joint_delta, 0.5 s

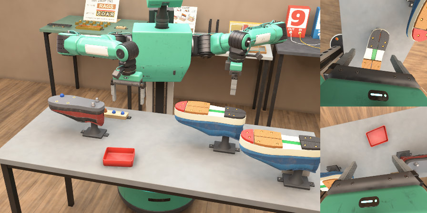R joints 108 30 -95 83 -76 96 -113, 652 -154 284, 1 -1 -100, -24 -97 0, 110. L joints 123 51 -108 98 111 -95 121, 575 301 313, 0 0 -100, 97 -24 0, 110. Torso joints 561. Base. Camera 1942 -64 907, -89 3 -45, 2 100 2

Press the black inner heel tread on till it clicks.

R498500499499499498499501 L545535506577531477548500 T501 B500500500
